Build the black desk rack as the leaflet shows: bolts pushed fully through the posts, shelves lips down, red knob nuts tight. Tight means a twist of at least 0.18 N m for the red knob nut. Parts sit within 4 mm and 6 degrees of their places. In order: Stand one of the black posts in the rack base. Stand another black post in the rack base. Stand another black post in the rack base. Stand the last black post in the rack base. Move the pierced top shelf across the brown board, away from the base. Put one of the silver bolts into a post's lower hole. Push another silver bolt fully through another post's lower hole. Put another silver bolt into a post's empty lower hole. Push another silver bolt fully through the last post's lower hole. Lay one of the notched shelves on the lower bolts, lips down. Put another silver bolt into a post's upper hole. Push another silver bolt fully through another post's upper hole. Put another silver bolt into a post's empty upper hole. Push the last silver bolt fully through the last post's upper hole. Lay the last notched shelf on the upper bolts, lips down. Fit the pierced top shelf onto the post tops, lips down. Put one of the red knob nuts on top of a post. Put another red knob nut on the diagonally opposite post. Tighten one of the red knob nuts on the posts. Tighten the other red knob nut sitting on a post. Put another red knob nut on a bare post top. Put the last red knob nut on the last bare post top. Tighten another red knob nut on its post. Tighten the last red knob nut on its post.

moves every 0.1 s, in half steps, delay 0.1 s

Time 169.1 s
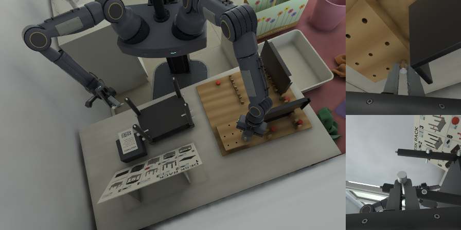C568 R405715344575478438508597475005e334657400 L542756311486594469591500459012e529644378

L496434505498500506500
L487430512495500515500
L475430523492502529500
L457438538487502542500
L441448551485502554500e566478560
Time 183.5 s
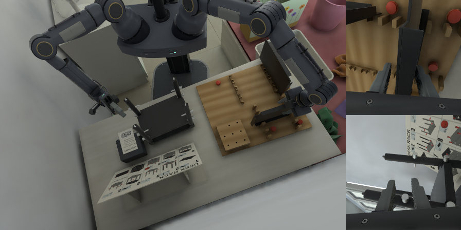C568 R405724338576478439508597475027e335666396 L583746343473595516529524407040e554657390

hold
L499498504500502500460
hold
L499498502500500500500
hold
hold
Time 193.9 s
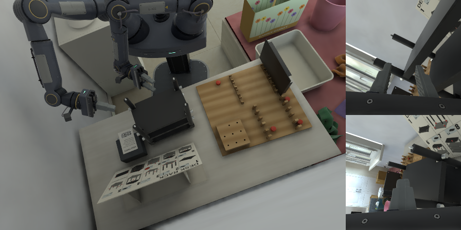C568 R409693332594532485465585461000e356626401 L443719369580489441485592463040e419656427

R510450497498480529500 L570462542470460549500
R506472500498488516500 L575464540467460545500
L578466537466460543500
L581468535464458542500
R504498501 L584468532462458542500
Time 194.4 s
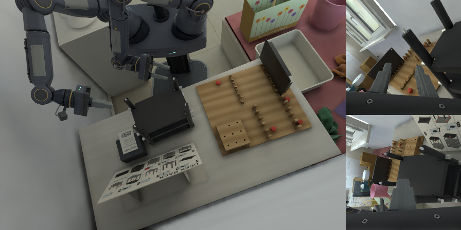C568 R410684331588548496456577455000e364620403 L462710379595513471470566431040e429636425

L585470528462458540500
L586474527463458538500
L587478525462458535500
L587478525460456535500
L587480523462456535500
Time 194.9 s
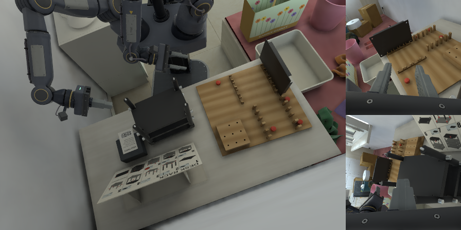C568 R411684331588548496456577455000e364620403 L484704386591541498485528405040e448615424

L586484522462456535500
L586486520462456535500
L586490520464456534500
L586494520464454534500
L585496518464454534500
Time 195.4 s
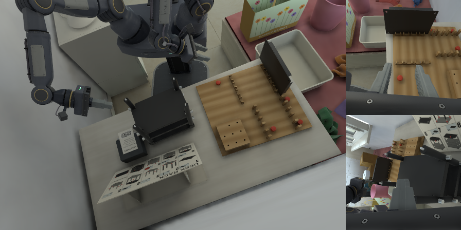C568 R411684331588548496456577455000e364620403 L506701391570570513522496402040e478600430

L585498518466454535500
L585502518467454533500
L583506517468456531500
L579510516470456530500e683558582
L582514514470454530500e663578597
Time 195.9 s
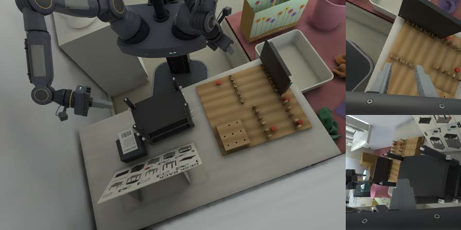C568 R411684331588548496456577455000e364620403 L528702395539591511563482424040e522599445

L588516515466452530500e627588613
L588520515466452530500e583584617
L590524515466450530500e553580612
L589530513468450529500e533574597
L590534511468450529500e525572585
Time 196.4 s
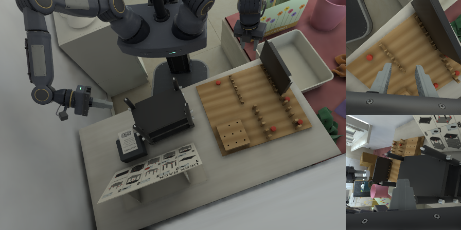C568 R411684331588548496456577455000e364620403 L550707399510599494592488464040e552621473

L590540509468450529500e522574576
L593544508468448529500
L591548507470448530500
L590550504471450528500
L578544502477458522500
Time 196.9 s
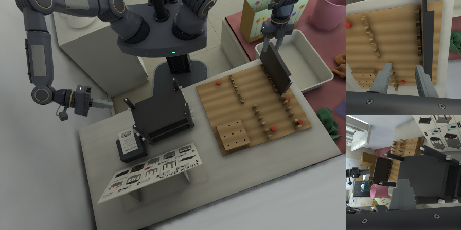C568 R411684331588548496456577455000e364620403 L574719401492594467599512510040e558641492

L563536501481464517500
L538522501490478511500e510544514
L515508501496490505500e504520506
L502498501
hold
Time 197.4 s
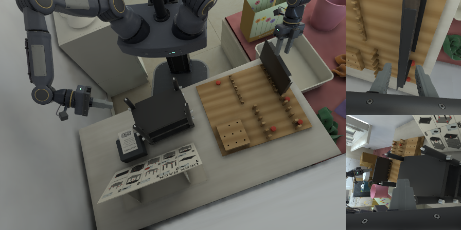C568 R411684331588548496456577455000e364620403 L586726401490588454592525529040e562654497

hold
hold
L497498501
L496498501
L495498502
hold
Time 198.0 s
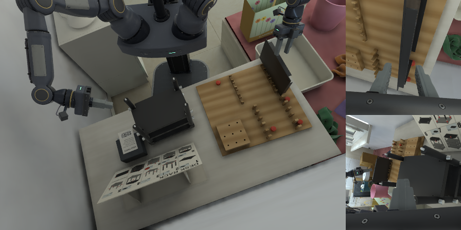C568 R411684331588548496456577455000e364620403 L585726400490589455592525529040e561654497

hold
hold
L498514493
L497530484498502499500
L495546477
L492554474
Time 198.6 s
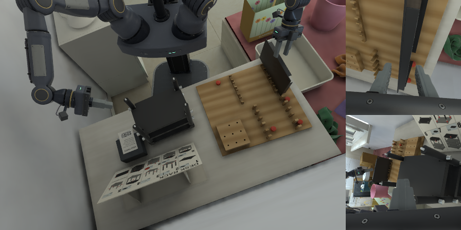C568 R411684331588548496456577455000e364620403 L585729399490588454593525528040e563655495

L492560469
L492558469
L493544478
L494528487
L498512495
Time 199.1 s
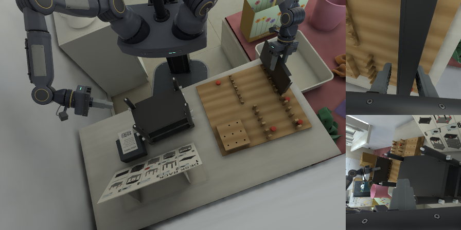C568 R411684331588548496456577455000e364620403 L584743391490588454593525528040e570662488

L498504499
hold
L499498504500500500460
hold
L499498502
hold
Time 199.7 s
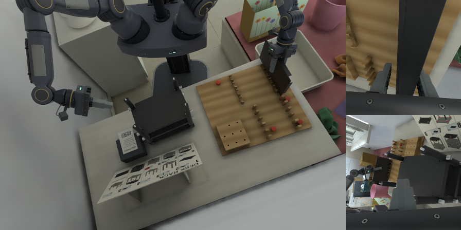C568 R411684331588548496456577455000e364620403 L583745391490588454593525528040e570663487

hold
hold
hold
hold
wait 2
L497488501
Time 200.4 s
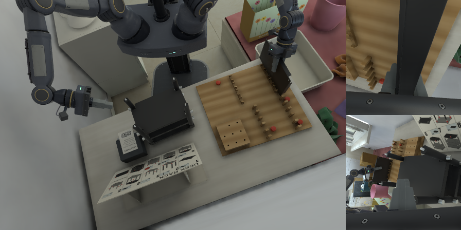C568 R411684331588548496456577455000e364620403 L584745391490588454593525528018e570663487

L497476501
L499456502
L497440501501500498500e489472507
L493424502503506492500e484456503
L486420497505512485500
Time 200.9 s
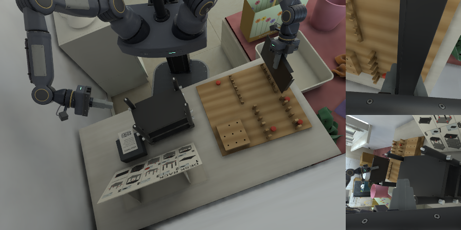C568 R411684331588548496456577455000e364620403 L583736390491589455593524528018e569659488

L477418494509522476500
L467422490511530468500
L458424487514536460500
L452430485517536459500
L447434483519536458500e464416453
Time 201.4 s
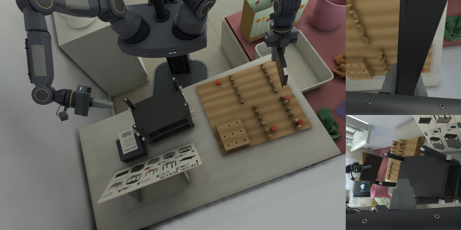C568 R411684331588548496456577455000e364620403 L576716388506593464600496505018e562639483

L443436482520536456500e461422448
L444440480522536457500
L440444478524536458500
L439450480524534458500
L439452480524534456500
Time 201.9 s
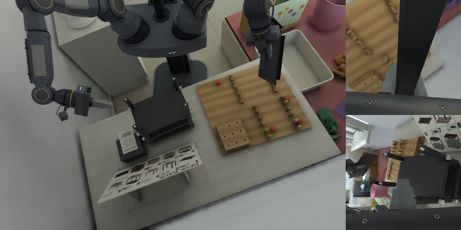C568 R411684331588548496456577455000e364620403 L561701382533592477587461469018e551618469

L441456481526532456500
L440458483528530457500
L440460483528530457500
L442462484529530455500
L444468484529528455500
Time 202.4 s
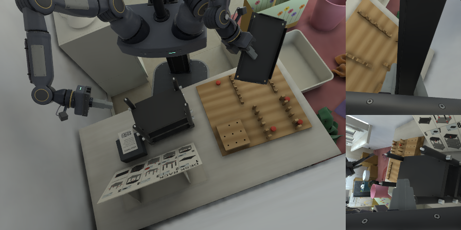C568 R411684331588548496456577455000e364620403 L545691377561578485554445437018e530602449

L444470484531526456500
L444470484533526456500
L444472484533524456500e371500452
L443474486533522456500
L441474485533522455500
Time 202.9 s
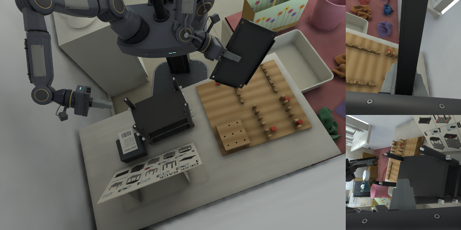C568 R411684331588548496456577455000e364620403 L531684372584552486516453413018e498596434

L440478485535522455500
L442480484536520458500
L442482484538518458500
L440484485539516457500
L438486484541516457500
